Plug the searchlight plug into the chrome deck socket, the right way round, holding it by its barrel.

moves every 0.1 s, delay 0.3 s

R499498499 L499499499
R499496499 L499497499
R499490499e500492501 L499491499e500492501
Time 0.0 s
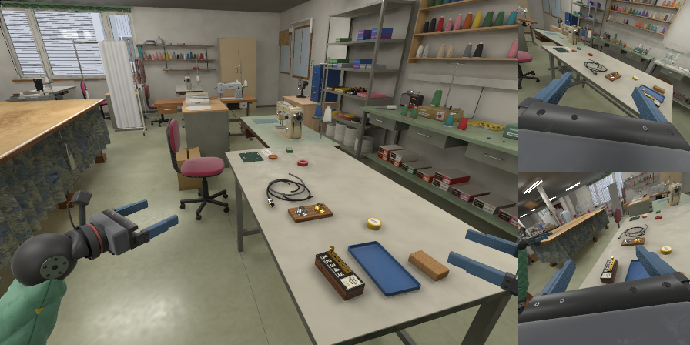C525 R594583347438507578578508562110e616681233 L441583381562507578578497438110e376676266

R500482499e499483500 L499482499e501483500
R500475498e500476501 L499474498e500476501
R499471498e505475505 L499470498e499475505
R499473499e504477505 L499474499e500477504
R499475499e502477503 L499475499e501477502
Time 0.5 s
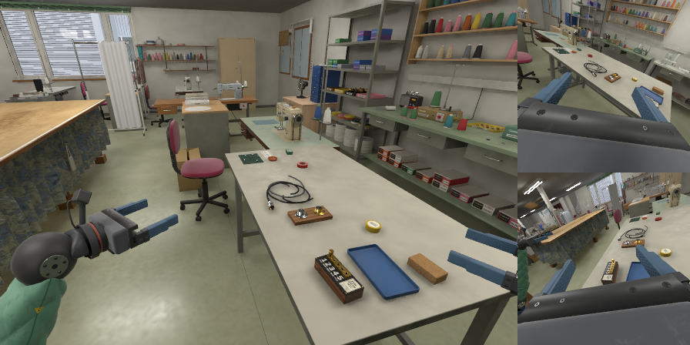C525 R594582347438507578578508562110e616682233 L441582381562507578578497438110e376678266

R499477499e500478501 L499478499e501478500
R499476498e501478502 L499476498e500478501
R499477498e500479501 L499477499e500479501
R499479499e499479500 L499479499e501479499
R499484499e495481497 L499484499e502481494
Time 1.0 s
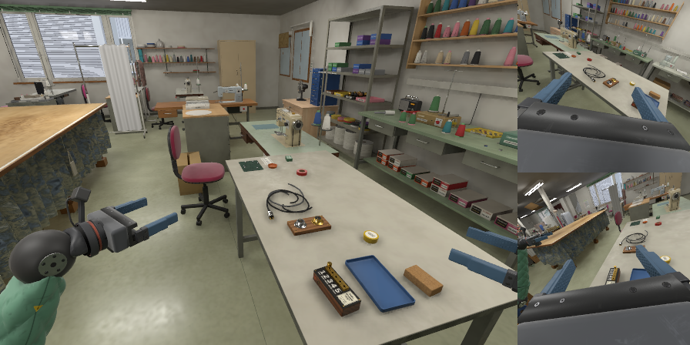C525 R594581347438507578578508562110e617681234 L441581381562507578578497438110e376676267

R499491499
hold
hold
hold
hold
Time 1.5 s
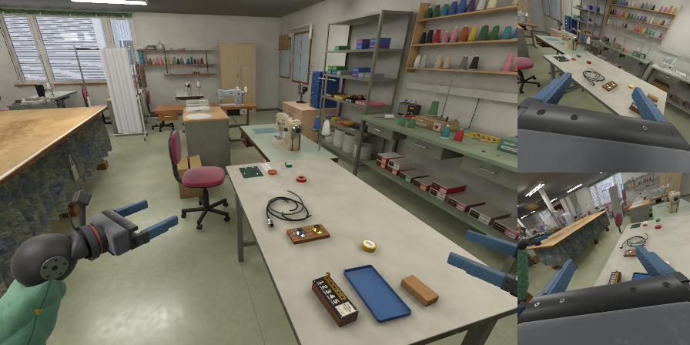C525 R594583347438507578578508562110e616681233 L441583381562507578578498438110e376676266

L499498498
hold
R498499501
R497500505499499501500
R495501510498499502500
R494502513497499503500e499499516
R491502517496498504500e498500520
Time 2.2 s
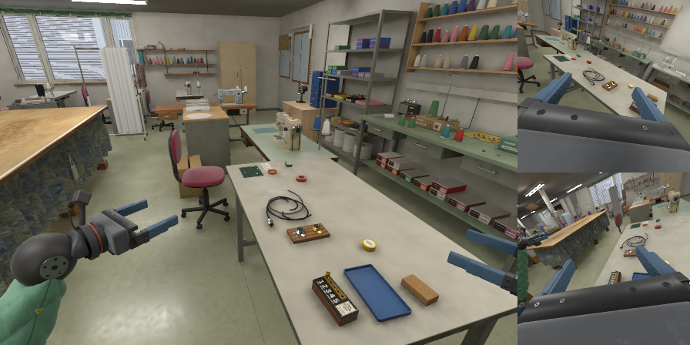C525 R594583348438507578578508562110e616681233 L441583381562507578578497438110e376676266

R489503520495498504500e500500523
R487505523494498504500e501499525
R485505527493497505500e500498528
R482505530492497505500e500496530
R478507533491497505500e500496533
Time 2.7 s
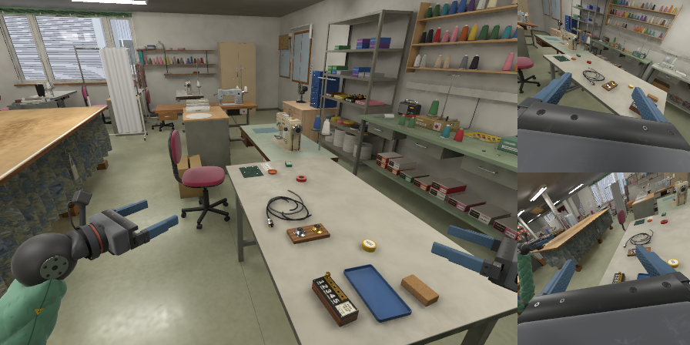C525 R591585356435508575575517563110e616681241 L441583381562507578578497438110e376677266

R475508534491496504500e500496535
R472509537490496504500e500494537
R469509538489497503500e499492539
R466510539488497503500
R462512540487497502500
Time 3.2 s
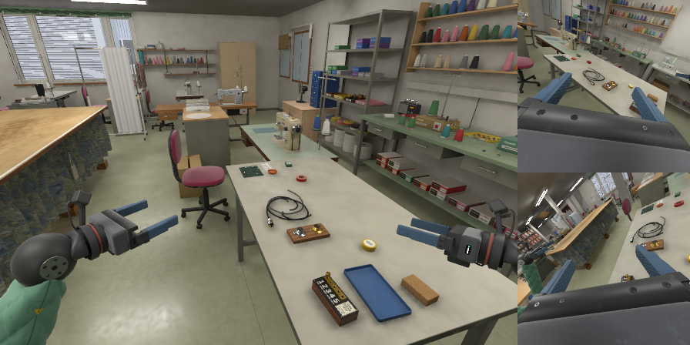C525 R581589373429512570569533564110e616680256 L441583381562507578579497438110e376676266

R460513540487498501500
R458514539486498500500e500485543
R455515539486499499500e500482544
R455517537486499497500e500481543
R456519535486500496500e498480543
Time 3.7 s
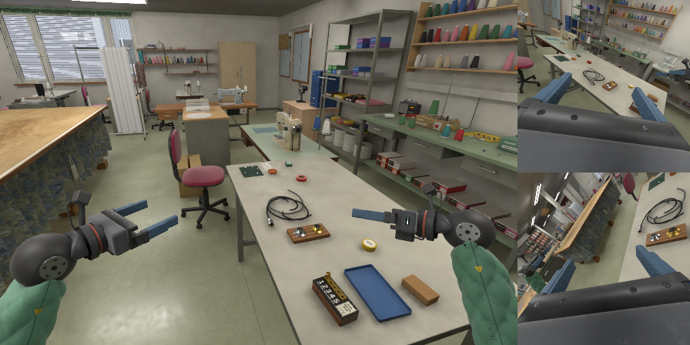C525 R566595392425521562564548560110e616675276 L441583381562507578579497438110e376676265

R457521534486501495500e499478542
R457523533486503494500e498476542
R462523531488504492500e499475539
R465525529488504491500e499474538
R470526527489505491500e499473536
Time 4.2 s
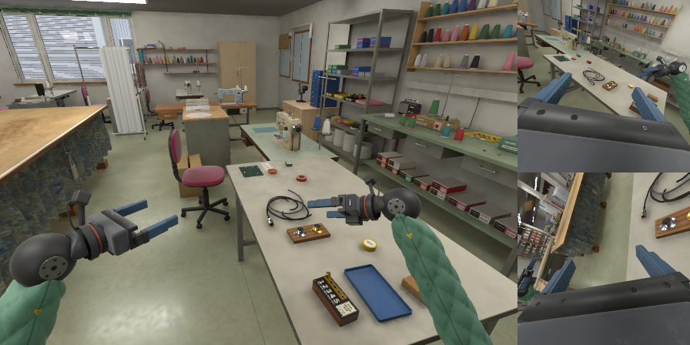C525 R541606415425541553565561545110e617665297 L441583380562507578579497438110e376676265

R474528527489507491500e498473535
R479528526490508490500e499472533
R484527525492508489500e499471531
R490526524493509489500e499472529
R496526523494509489500e499473526
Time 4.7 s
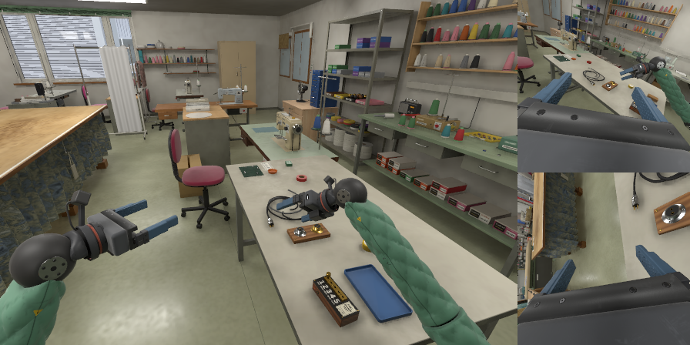C525 R525621431437562547577559526110e618652315 L441583380562507578579497438110e376676265

R501524521495509489500e499474524
R505522521496510489500e498474522
R509521520497510490500e498475520
R512518519498510490500e499476518
R514515518499509491500e498478517
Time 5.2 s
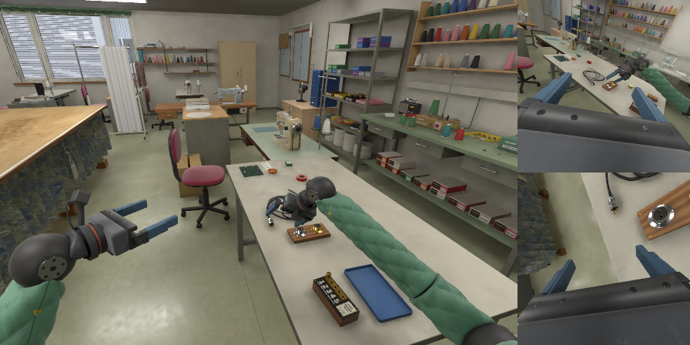C525 R521635444457578546589545506110e620637328 L441583380562507578579497438110e376676264

R515513516499509492500e497481515
R516511515500508492500e497482513
R516509513500507493500e497484512
R515506512500507494500e497485511
R514505509501506495500e496488510
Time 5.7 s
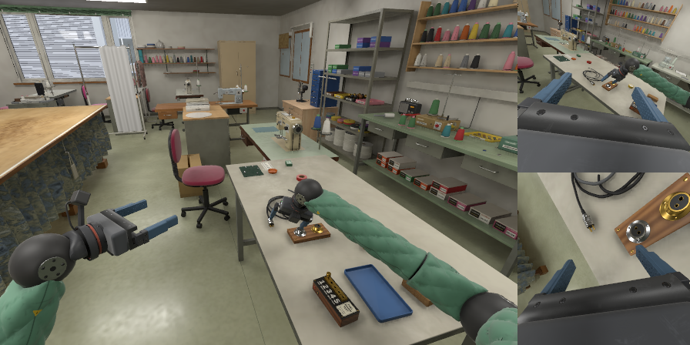C525 R528646454479585548595530488110e621625336 L441583380562507578579497438110e376676264

R511503507501505495500e496491507
R509502505501504496500e496493506
R507500504e495496506
R504500502500501499500e495499504
hold
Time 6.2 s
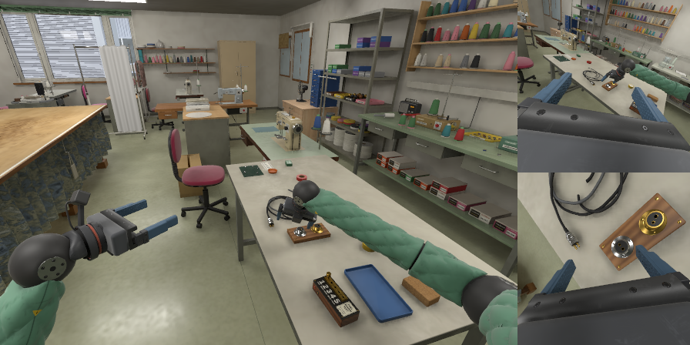C525 R535650460493587550595520478110e623618339 L441583380562507578578497438110e376676264

hold
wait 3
R499497498
R499496498
hold
hold
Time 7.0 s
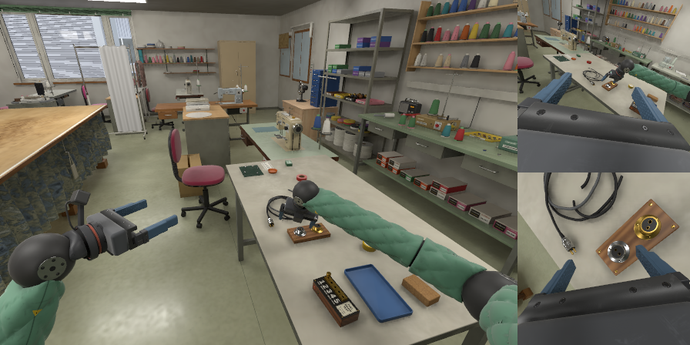C525 R537651462497587550595517475110e623616340 L441583380562507578578497438110e376676264

hold
R489495507500494497460
R476492516500487494460
R465493523500481493460
R463499525500479492460
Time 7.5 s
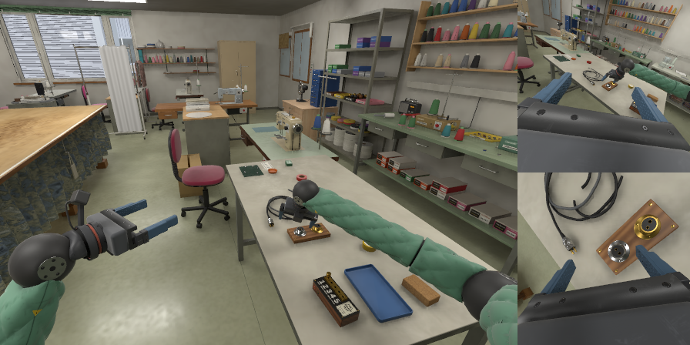C525 R537650461497587550595517475110e623616340 L441583380562507578578497438110e376676264

R467506523501480493473
R471511519501483494500
R478512515501487495500
R483509511501490496500
R491505506501494498500
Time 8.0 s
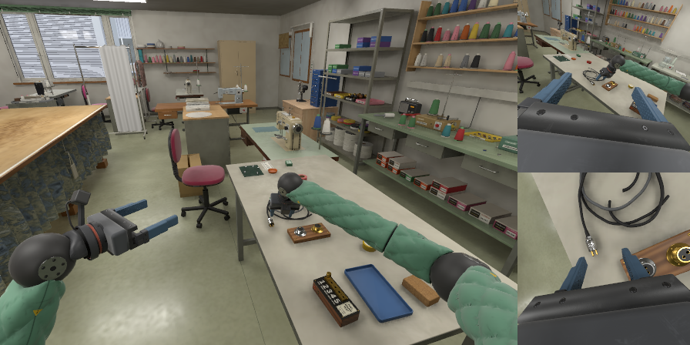C525 R522650473493587548600505505053e609611350 L441583380562507578578497438110e377676264

hold
hold
hold
hold
R500499499
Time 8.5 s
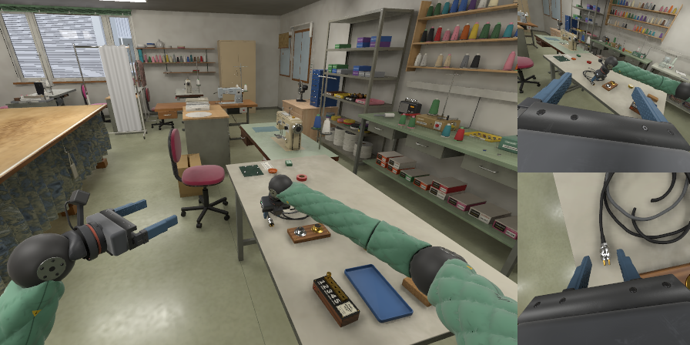C525 R515655479490588547598500521047e601611354 L441583379562507578579497438110e376676264

R501500499
hold
hold
hold
R500504500500501500500
R500510502500502500500
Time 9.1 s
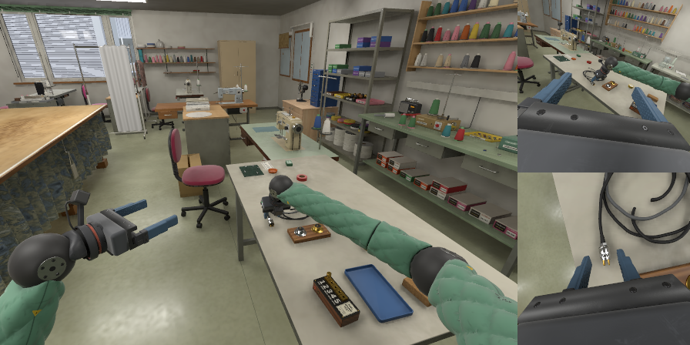C525 R515655479490587548598500520047e601611354 L441583379562507578578497438110e376676264

R499515503500502500500
R499516504500502500500
R499515503
R499513503500501500500
R500510502
R500507501
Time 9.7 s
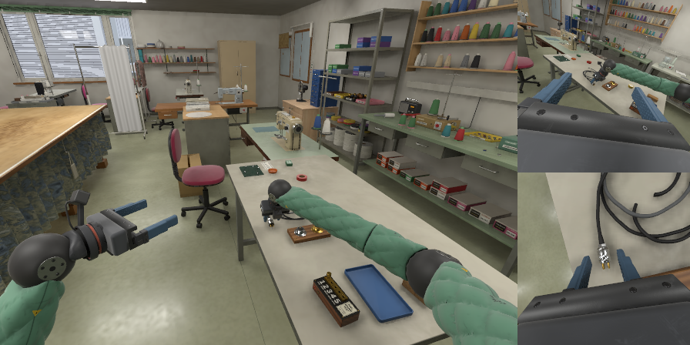C525 R515661480492588547598500518047e598613354 L441583379562507578578497438110e376676264

R500503500
hold
hold
hold
hold
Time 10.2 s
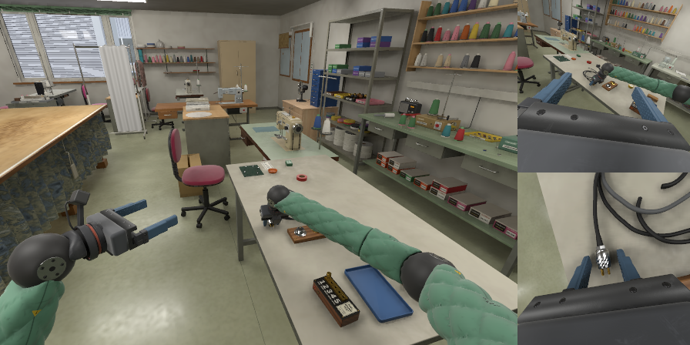C525 R515667481492588547599500517047e596615354 L441583379562507578578497438110e376676264

hold
R501497499
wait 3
R500498499500500500460
R500498499500500500460
R500498499500500500460
R500498499501500500462
hold
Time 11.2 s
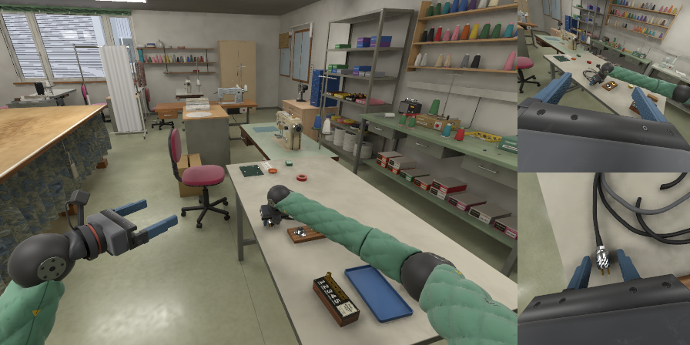C525 R515666482492588547599500517047e596615354 L441583379562507578578497438110e376676264

R500498499500500500500
hold
hold
R501486497500499500500
R502474493500498500500
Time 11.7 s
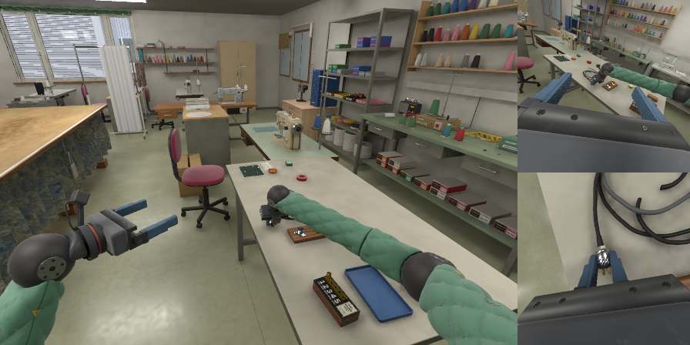C525 R515666482492588548599500517022e596615354 L441583379562507578578497438110e376676264

R504464485500494500500
R506465476499491500500
R509473467499487500500
R511486462500484500500
R513504463500484501500
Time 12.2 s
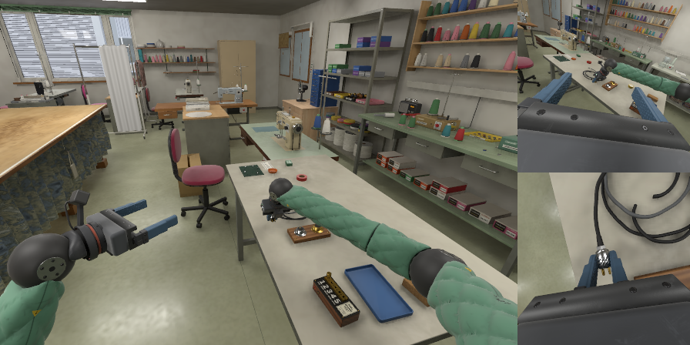C525 R516656477490588547597499522022e601612353 L441583379562507578578497438110e377676264

R513519469500487501500
R509527477500490501500
R506527485500493500500
R503524492
R501519496500499500500
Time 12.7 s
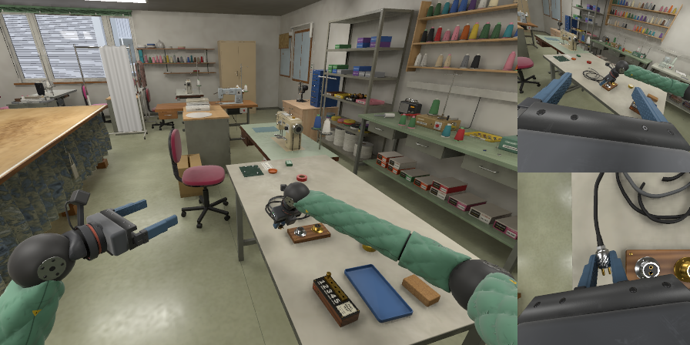C525 R521656461478588543589500545022e618612345 L441582380562507578578497438110e376676264

R500510498
hold
hold
hold
hold
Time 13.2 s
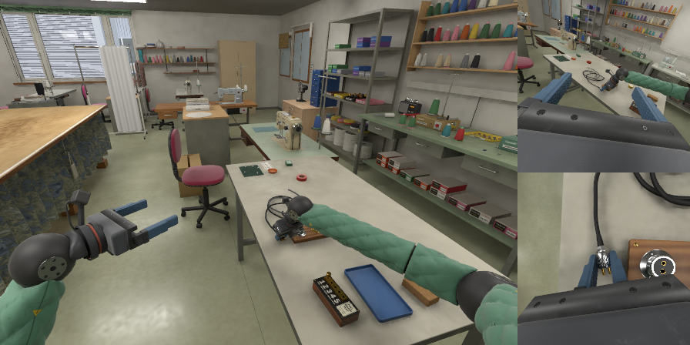C525 R522666458476588542587500549022e621617341 L441583380562507578578497438110e376676264

hold
R498499499
hold
R498499499
hold
hold
R499499499500500500517
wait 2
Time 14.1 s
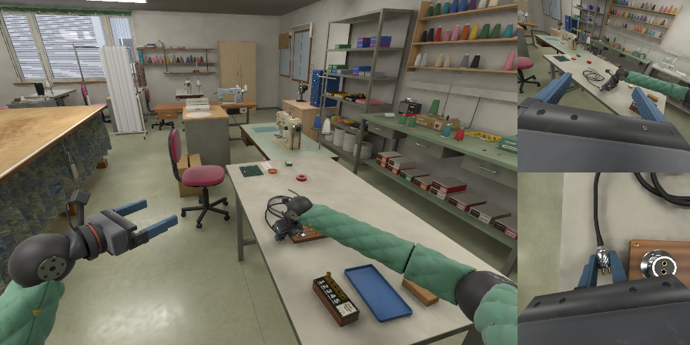C525 R522666458476588542587500549022e620617341 L441583380562507578578497438110e376676264

hold
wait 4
R501498499
hold
R501498499
hold
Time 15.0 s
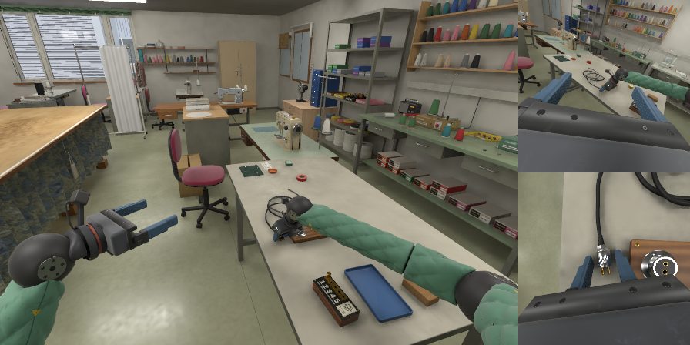C525 R522667458476588542587500549039e620617341 L441583380562507578578497438110e376676264

hold
R500498499494500497500
R500497499488500493500
R498496500483501490500
R498497499479501488500
R499497499478501487500
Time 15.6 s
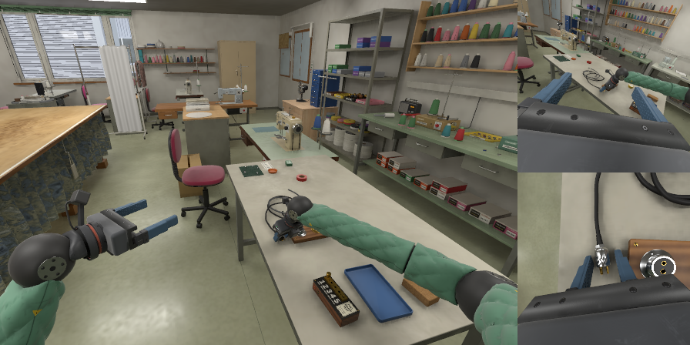C525 R522667458476588541587500549039e619616342 L441583380562507578578497438110e376676264

R500497498477501486500
R499498498478501486500
R499499499480501488500
R500499499482501489500
R500499499484501490500
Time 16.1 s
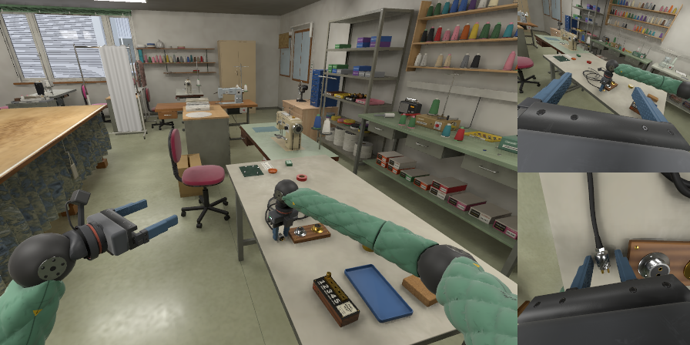C525 R522666458496600504588501548039e602608355 L441583380562507578579497438110e376676264

R500499498488500492500
R500499498490500494500
R501498498494500496500
hold
hold
